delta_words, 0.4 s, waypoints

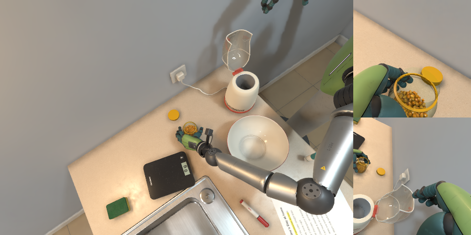R 275 467 553, 0 100 0, -100 0 -8, 96, tips 15 -12 123, 21 106 124, 4 106 125, -13 107 122, -28 104 102. L -61 900 308, 2 65 76, 100 0 -3, 92, tips 15 6 124, 21 -100 126, 4 -101 125, -12 -101 122, -28 -101 104. Camera 947, -13 92 38, 99 14 0

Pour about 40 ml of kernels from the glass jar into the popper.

R right 0 L right 1 down 3 away 5 tipaway 0 close 1t500500500i500501500m500499500r500500500l500499500
